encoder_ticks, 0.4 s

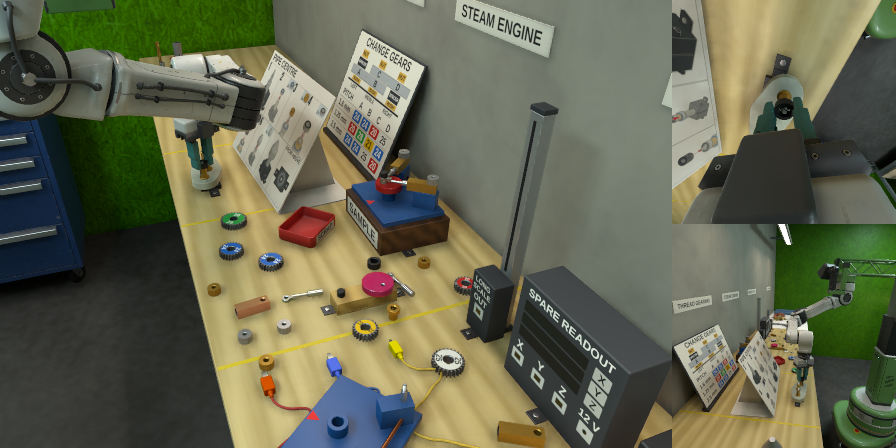R joints -23 67 -86 69 -113 86 -25, 588 495 75, 0 0 -100, -89 -46 0, 27. Torso joints 528. Base. Camera 477 -788 683, 29 79 -54, 94 -34 0
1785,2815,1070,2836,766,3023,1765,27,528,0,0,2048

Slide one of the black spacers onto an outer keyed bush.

1783,2808,1064,2827,761,3012,1752,17,528,0,0,2048
